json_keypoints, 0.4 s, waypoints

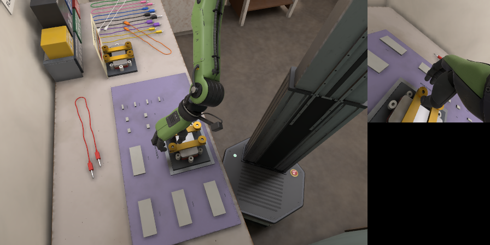R 270 -457 95, 0 0 -100, 60 -80 0, 37, tips 14 21 124, 24 73 125, 6 72 125, -10 41 66. Base. Camera 542 -332 728, -49 -15 -86, -31 95 1
{"arm": {"points": [270.4, -457.0, 215.0, 252.9, -434.8, 95.0, 287.1, -479.8, 95.0], "thumb": [14.2, 21.1, 123.8], "index": [23.8, 72.6, 125.2], "middle": [6.4, 72.5, 125.1], "ring": [-10.2, 40.5, 65.8]}, "base": [0.0, 0.0, 0.000]}

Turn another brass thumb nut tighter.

{"arm": {"points": [270.7, -456.1, 211.2, 243.6, -443.1, 91.7, 294.6, -467.3, 90.8], "thumb": [14.3, 21.1, 123.8], "index": [23.9, 72.7, 125.2], "middle": [6.6, 72.0, 124.6], "ring": [-10.2, 40.5, 65.9]}}
